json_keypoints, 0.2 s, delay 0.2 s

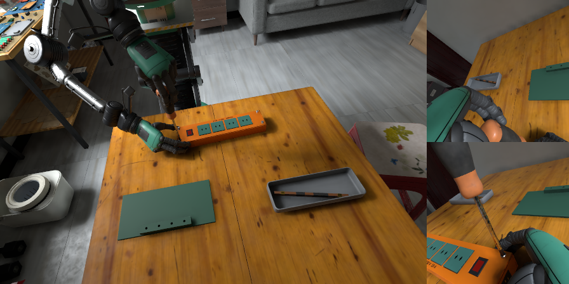R 475 31 705, -24 80 -55, 96 27 -1, 68, tips 15 7 124, 24 92 125, 6 90 125, -10 43 56, -22 42 51. L 508 25 895, -1 5 -100, -78 -63 -3, 24, tips 14 -27 124, 23 -65 125, 6 -67 126, -10 -43 56, -21 -38 54. Base. Camera 969 127 1237, -64 1 -77, 13 99 -10
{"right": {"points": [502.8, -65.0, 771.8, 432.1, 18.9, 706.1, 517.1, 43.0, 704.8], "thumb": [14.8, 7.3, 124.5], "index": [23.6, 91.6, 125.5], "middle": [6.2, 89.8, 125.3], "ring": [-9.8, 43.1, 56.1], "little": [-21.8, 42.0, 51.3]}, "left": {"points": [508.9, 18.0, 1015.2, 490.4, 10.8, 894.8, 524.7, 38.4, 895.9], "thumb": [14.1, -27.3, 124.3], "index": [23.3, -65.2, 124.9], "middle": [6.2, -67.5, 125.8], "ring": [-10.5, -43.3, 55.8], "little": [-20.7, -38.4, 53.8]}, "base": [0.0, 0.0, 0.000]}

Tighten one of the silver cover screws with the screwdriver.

{"right": {"points": [503.3, -64.4, 771.8, 439.2, 21.1, 705.9, 510.0, 41.5, 704.8], "thumb": [15.3, 36.3, 120.5], "index": [22.8, 75.6, 125.3], "middle": [6.4, 74.5, 123.2], "ring": [-10.0, 42.5, 55.7], "little": [-21.4, 41.9, 51.3]}, "left": {"points": [499.1, 19.6, 1011.7, 488.0, 26.8, 891.6, 516.8, 20.9, 892.2], "thumb": [16.9, -54.4, 115.1], "index": [21.6, -53.6, 120.9], "middle": [5.7, -52.2, 119.9], "ring": [-10.6, -43.4, 55.5], "little": [-19.8, -38.4, 54.0]}, "base": [-0.1, -0.1, 0.000]}
